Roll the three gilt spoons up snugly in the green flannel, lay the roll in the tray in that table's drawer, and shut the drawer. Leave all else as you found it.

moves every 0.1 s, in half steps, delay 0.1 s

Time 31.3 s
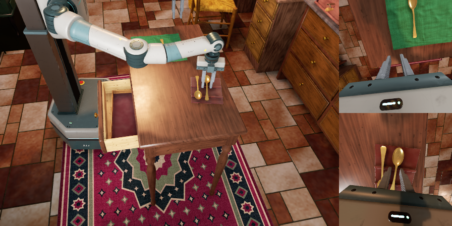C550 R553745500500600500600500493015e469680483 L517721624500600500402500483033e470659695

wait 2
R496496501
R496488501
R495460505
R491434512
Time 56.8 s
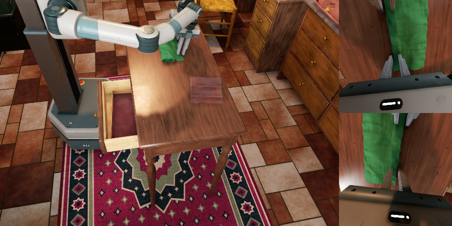C550 R521747570479598497596521517020e479680508 L514747607479598497404479483020e476677678

R520492503501500488500e501484502 L520494503501500488500
R537478507504500476514 L537482507504500476513
R535448509504500474500 L537452509504500476500
R512420511503500480515 L523422514503500480521
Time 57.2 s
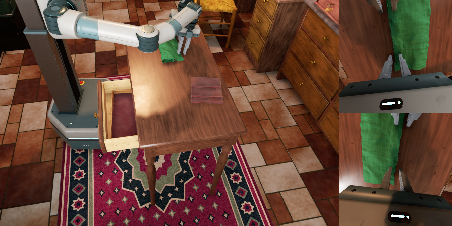C550 R524746570484599497597516517035e479679507 L517746608484599497403484483034e476676678

R469416523502500486500 L502402532502500486500
R429430536503500488513 L482402553502500490524
R399456548502500490500e493474480 L468414578502500492500e472444577
R383474555502500492514e497482489 L458426592501500494525
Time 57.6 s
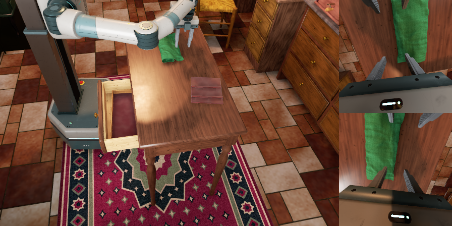C550 R522734573494600499598506517063e478672504 L519733612493600499402493483079e475668683

R376484557502500492500e498486493 L453434602501500494500
R379490554501500494500e501490504 L450436605501500494524
R410496539 L448438606501500494500
L451442601501500494500
